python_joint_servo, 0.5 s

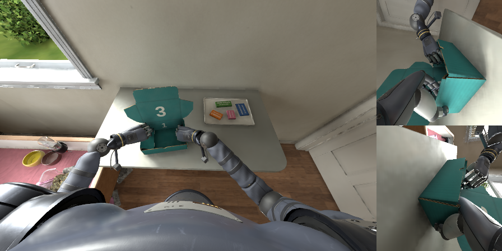R joints 12 13 -46 105 23 -48 -69, 476 58 877, 74 8 -67, -15 99 -6, 4, tips 12 37 123, 20 55 123, 4 56 123, -12 56 121, -27 58 109. L joints -23 33 7 121 72 -43 -93, 432 252 916, 71 0 -71, -20 96 -20, 29, tips 14 -15 124, 21 -58 124, 4 -61 125, -13 -57 122, -27 -59 109. Torso joints 784. Base. Head 5 56. Camera 118 7 1483, 55 5 -83, 8 -100 0
right.servo_j([0.218, 0.229, -0.802, 1.826, 0.397, -0.838, -1.208])
right.gripper.move(0.004)
right.move_thumb(0.012, 0.037, 0.123)
right.move_index(0.020, 0.055, 0.123)
right.move_middle(0.004, 0.056, 0.123)
right.move_ring(-0.012, 0.056, 0.121)
right.move_little(-0.027, 0.058, 0.109)
left.servo_j([-0.408, 0.576, 0.117, 2.119, 1.255, -0.748, -1.621])
left.gripper.move(0.029)
left.move_thumb(0.014, -0.015, 0.124)
left.move_index(0.021, -0.058, 0.124)
left.move_middle(0.004, -0.061, 0.125)
left.move_ring(-0.013, -0.057, 0.122)
left.move_little(-0.027, -0.059, 0.109)
torso.move(0.784)
base.move(0.000, 0.000, 0.000)
head.move(0.084, 0.984)

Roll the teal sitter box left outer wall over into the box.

right.servo_j([0.214, 0.246, -0.811, 1.803, 0.424, -0.785, -1.237])
right.gripper.move(0.000)
right.move_thumb(0.020, 0.070, 0.106)
right.move_index(0.020, 0.042, 0.117)
right.move_middle(0.004, 0.052, 0.121)
right.move_ring(-0.012, 0.051, 0.119)
left.servo_j([-0.378, 0.555, 0.052, 2.149, 0.956, -0.797, -1.519])
left.gripper.move(0.003)
left.move_thumb(0.018, -0.036, 0.121)
left.move_index(0.021, -0.047, 0.122)
left.move_middle(0.004, -0.052, 0.123)
left.move_ring(-0.013, -0.050, 0.122)
left.move_little(-0.027, -0.052, 0.109)
torso.move(0.783)
head.move(0.085, 0.983)
